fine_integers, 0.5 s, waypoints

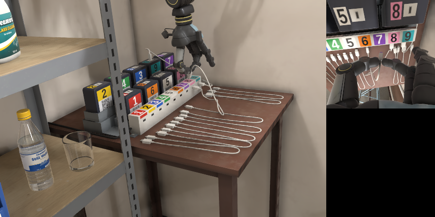R 660 -324 125, -4 -8 -100, -26 -96 8, 4, tips 0 -15 159, 30 94 177, 0 13 160, -30 102 174. Base. Camera 191 822 484, 43 -82 -37, -90 -43 -9
66000,-32378,12510,30339,-3962,-397,418,0,-1495,15876,3034,9401,17686,0,1254,16017,-3034,10173,17381,0,0,0

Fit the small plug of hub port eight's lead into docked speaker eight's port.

66143,-32988,16588,28851,-9371,-899,0,0,10,14878,3034,9428,17587,0,-946,14618,-3034,10136,17401,9,-2,-2
